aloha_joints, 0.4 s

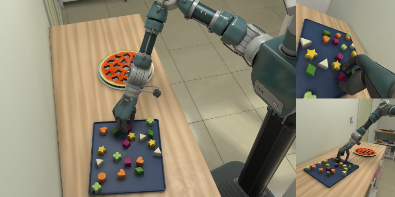R joints -58 125 18 106 65 -7 39, 518 -268 44, 0 0 -100, 88 48 0, 30, tips 15 24 124, 24 70 125, 6 69 125, -10 40 66, -22 39 59. Torso joints 742. Base. Camera 803 465 1067, -31 -60 -74, -89 46 0
[-1.011, 2.187, 0.308, 1.847, 1.138, -0.124, 0.682, 0.32, 0.015, 0.024, 0.124, 0.024, 0.070, 0.125, 0.006, 0.069, 0.125, -0.010, 0.040, 0.066, -0.022, 0.039, 0.059, 0.742, 0.000, 0.000, 0.000]

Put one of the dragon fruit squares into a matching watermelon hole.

[-1.066, 2.158, 0.365, 1.834, 1.099, -0.148, 0.694, 0.32, 0.015, 0.023, 0.124, 0.024, 0.070, 0.125, 0.006, 0.069, 0.125, -0.010, 0.040, 0.066, -0.021, 0.039, 0.059, 0.742, 0.000, 0.000, 0.000]
